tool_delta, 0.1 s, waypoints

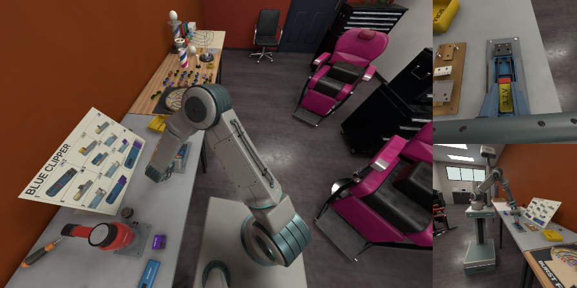R -211 670 397, 7 72 69, 99 1 -11, 18. Base. Camera 729, 0 81 59, 100 0 0

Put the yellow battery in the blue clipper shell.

R497501504500500500482 B500500500
